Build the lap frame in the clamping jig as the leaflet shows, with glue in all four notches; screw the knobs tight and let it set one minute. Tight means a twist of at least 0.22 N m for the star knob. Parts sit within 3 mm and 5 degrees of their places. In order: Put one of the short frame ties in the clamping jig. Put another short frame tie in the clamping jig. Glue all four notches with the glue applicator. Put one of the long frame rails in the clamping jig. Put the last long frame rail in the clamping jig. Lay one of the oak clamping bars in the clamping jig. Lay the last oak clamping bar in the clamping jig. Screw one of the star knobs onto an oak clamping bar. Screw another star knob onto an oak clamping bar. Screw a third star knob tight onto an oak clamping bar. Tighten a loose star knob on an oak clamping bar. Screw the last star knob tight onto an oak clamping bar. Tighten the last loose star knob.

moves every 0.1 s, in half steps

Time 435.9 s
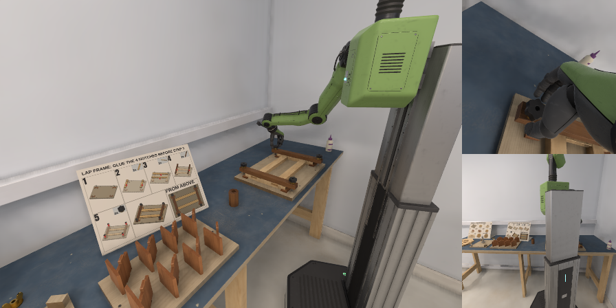C522 R571619584500600501579500562047t516515624i524578626m506577625r490540564e614556529

R505470497508494502500t499501500
R512454490514488503500
R523444479520484504500
R534442458519480506500
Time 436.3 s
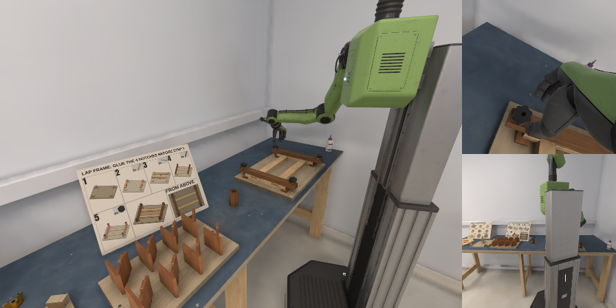C522 R575609581496599512572495569046t515516624i524578626m506577625r490540565e624556530

R542446440519478506500
R549446427517476508500
R553444420515472507500
R551444419511472507500
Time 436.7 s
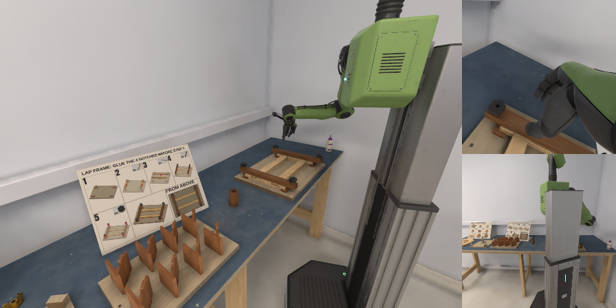C522 R585596566487597522558490581046t515516624i524578626m506577625r490540565e647550532

R548446425507476506500
R536456438503480505500
R527468453502484502500
R515482471
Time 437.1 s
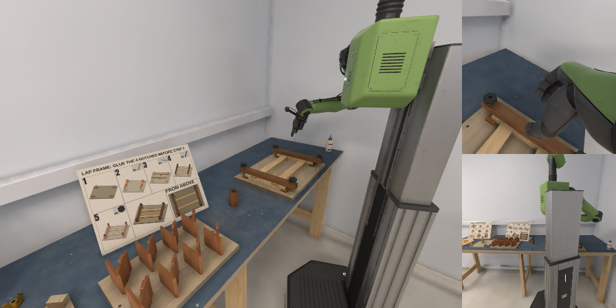C522 R592587554481596522547489587046t515516624i524578626m506577625r490540565e660539536

R505492487
hold
R498502500500498500500
R500502500
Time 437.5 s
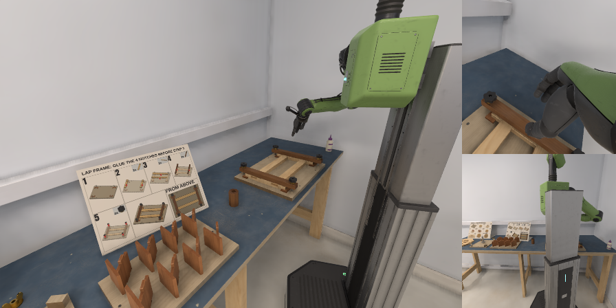C522 R592587553481596522546489588046t515516624i524578626m506577625r490540565e661538536

hold
hold
hold
hold
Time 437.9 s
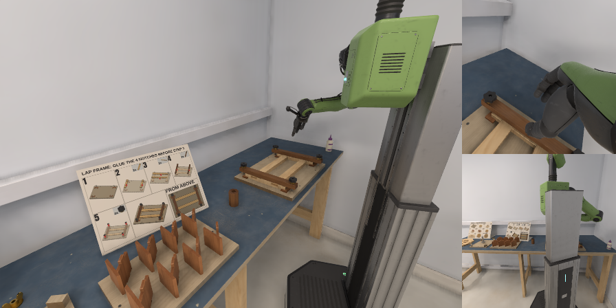C522 R592587553481596522546489588046t515516624i524578626m506577625r490540565e661538536

hold
hold
hold
hold
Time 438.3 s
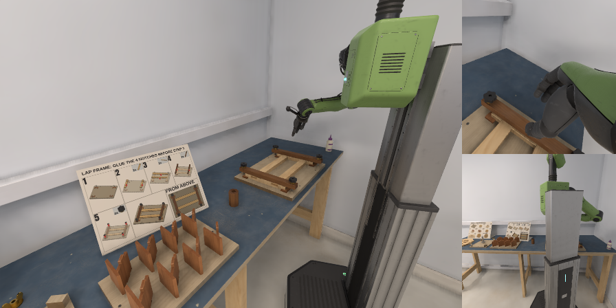C522 R592587553481596522546489588046t515516624i524578626m506577625r490540565e661538536

hold
hold
hold
hold
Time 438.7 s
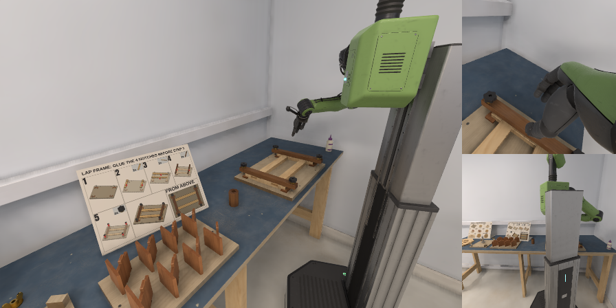C522 R592587553481596522546489588046t515516624i524578626m506577625r490540565e661538536

hold
hold
hold
hold
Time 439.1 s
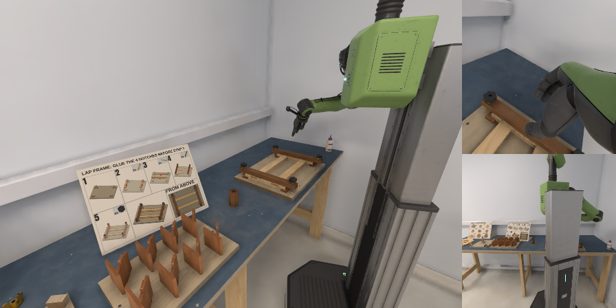C522 R592587553481596522546489588046t515516624i524578626m506577625r490540565e661538536

hold
hold
hold
hold
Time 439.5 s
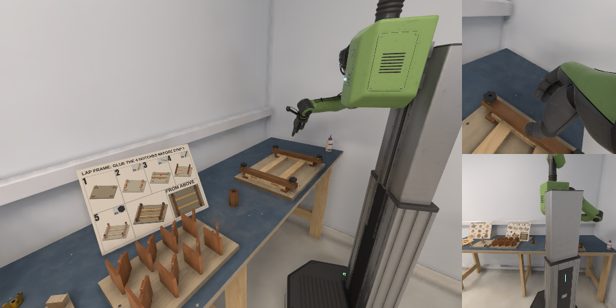C522 R592587553481596522546489588046t515516624i524578626m506577625r490540565e661538536

hold
hold
hold
hold
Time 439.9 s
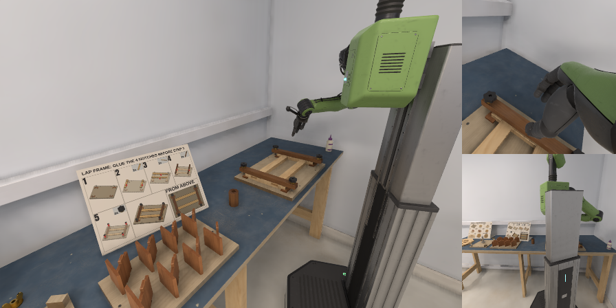C522 R592587553481596522546489588046t515516624i524578626m506577625r490540565e661538536

hold
hold
hold
hold
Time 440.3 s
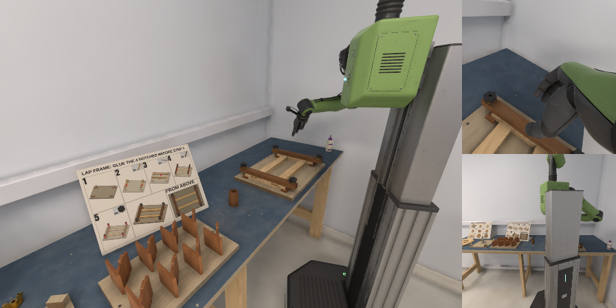C522 R592587553481596522546489588046t515516624i524578626m506577625r490540565e661538536

hold
hold
hold
hold
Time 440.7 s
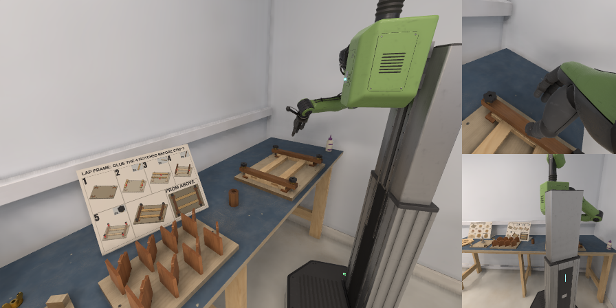C522 R592587553481596522546489588046t515516624i524578626m506577625r490540565e661538536

hold
hold
hold
hold
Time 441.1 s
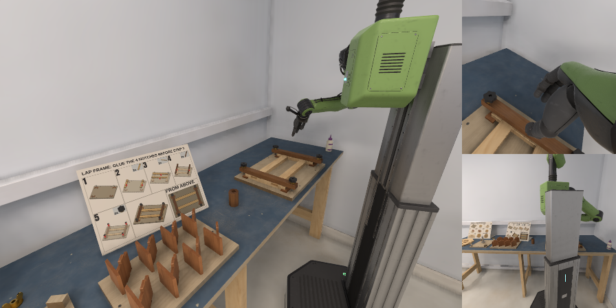C522 R592587553481596522546489588046t515516624i524578626m506577625r490540565e661538536

hold
hold
hold
hold
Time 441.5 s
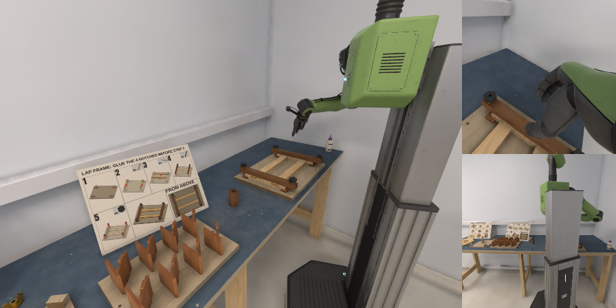C522 R592587553481596522546489588046t515516624i524578626m506577625r490540565e661538536

hold
hold
hold
hold
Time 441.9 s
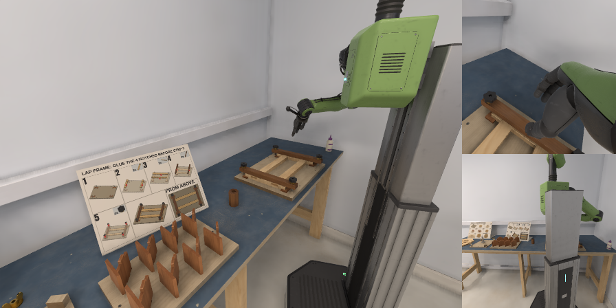C522 R592587553481596522546489588046t515516624i524578626m506577625r490540565e661538536

hold
hold
hold
hold
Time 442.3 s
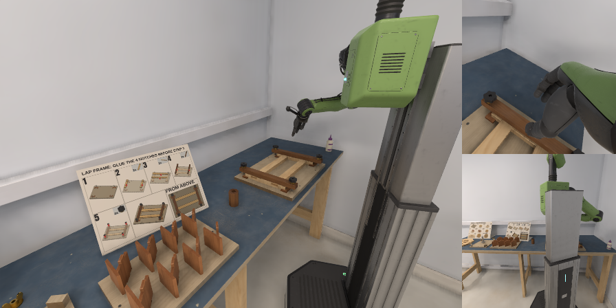C522 R592587553481596522546489588046t515516624i524578626m506577625r490540565e661538536

hold
hold
hold
hold
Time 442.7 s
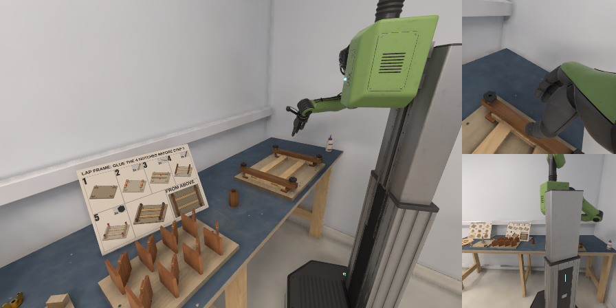C522 R592587553481596522546489588046t515516624i524578626m506577625r490540565e661538536

hold
hold
hold
hold
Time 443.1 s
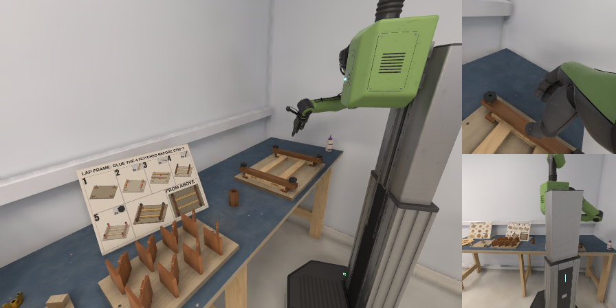C522 R592587553481596522546489588046t515516624i524578626m506577625r490540565e661538536

hold
hold
hold
hold
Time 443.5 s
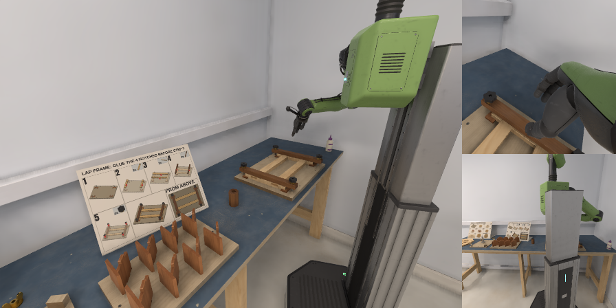C522 R592587553481596522546489588046t515516624i524578626m506577625r490540565e661538536

hold
hold
hold
hold
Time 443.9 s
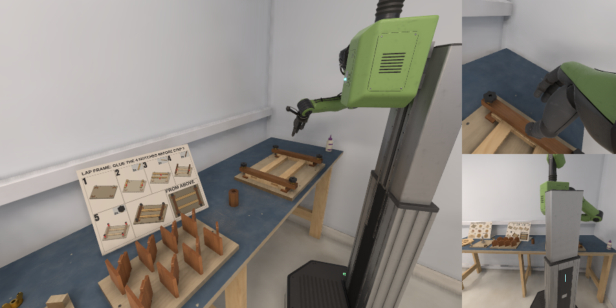C522 R592587553481596522546489588046t515516624i524578626m506577625r490540565e661538536

hold
hold
hold
hold
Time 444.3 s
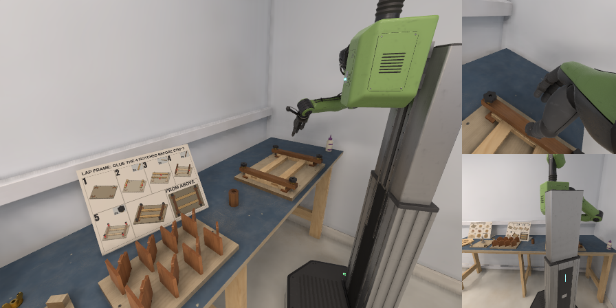C522 R592587553481596522546489588046t515516624i524578626m506577625r490540565e661538536

hold
hold
hold
hold
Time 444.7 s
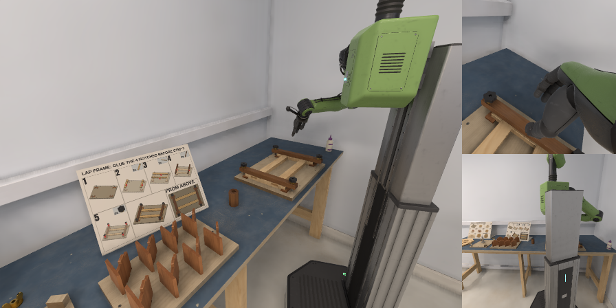C522 R592587553481596522546489588046t515516624i524578626m506577625r490540565e661538536

hold
hold
hold
hold
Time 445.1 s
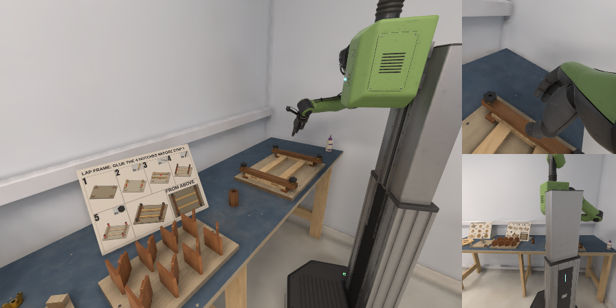C522 R592587553481596522546489588046t515516624i524578626m506577625r490540565e661538536

hold
hold
hold
hold
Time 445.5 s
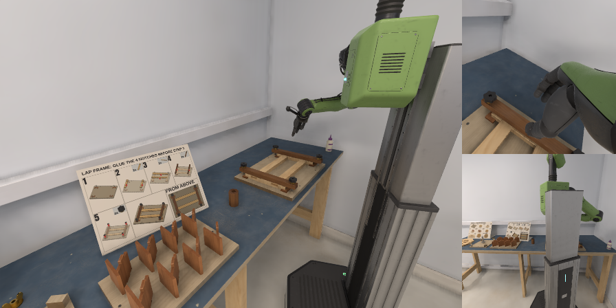C522 R592587553481596522546489588046t515516624i524578626m506577625r490540565e661538536

hold
hold
hold
hold
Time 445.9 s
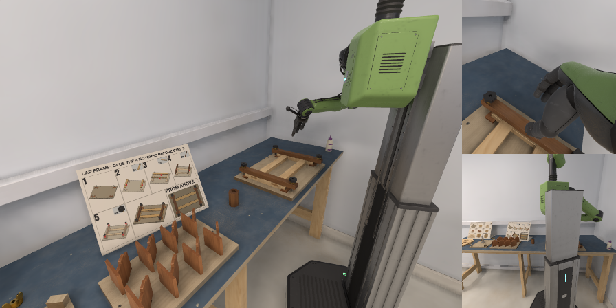C522 R592587553481596522546489588046t515516624i524578626m506577625r490540565e661538536

hold
hold
hold
hold
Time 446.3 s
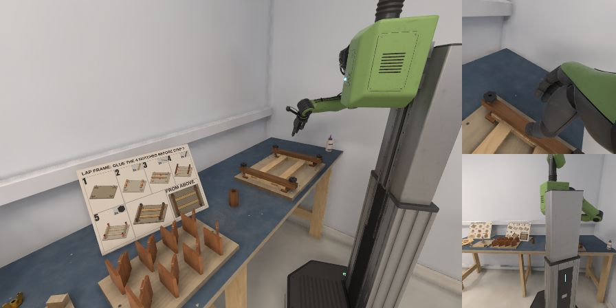C522 R592587553481596522546489588046t515516624i524578626m506577625r490540565e661538536

hold
hold
hold
hold
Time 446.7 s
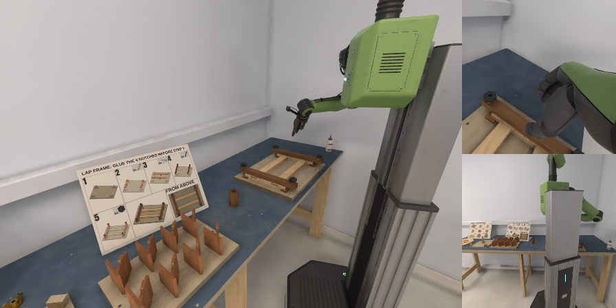C522 R592587553481596522546489588046t515516624i524578626m506577625r490540565e661538536

hold
hold
hold
hold
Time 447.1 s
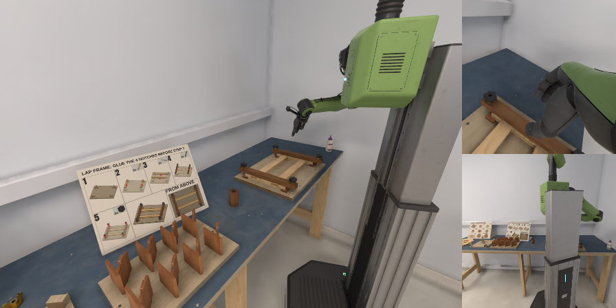C522 R592587553481596522546489588046t515516624i524578626m506577625r490540565e661538536

hold
hold
hold
hold
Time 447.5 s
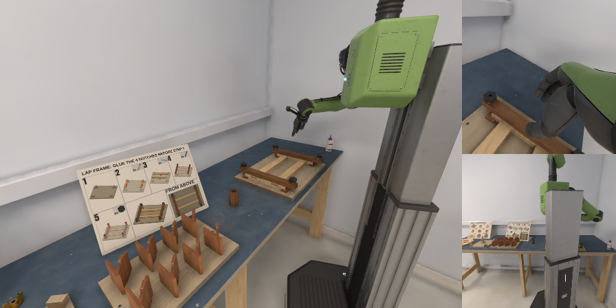C522 R592587553481596522546489588046t515516624i524578626m506577625r490540565e661538536

hold
hold
hold
hold
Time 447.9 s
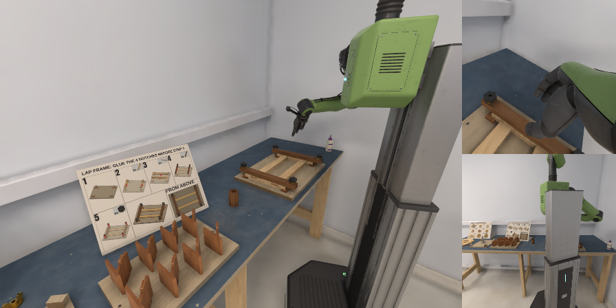C522 R592587553481596522546489588046t515516624i524578626m506577625r490540565e661538536

hold
hold
hold
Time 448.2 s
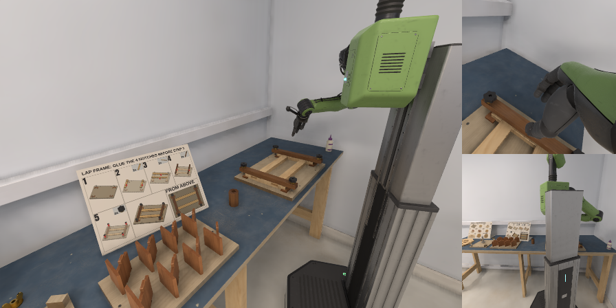C522 R592587553481596522546489588046t515516624i524578626m506577625r490540565e661538536

hold
hold
hold
hold
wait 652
done
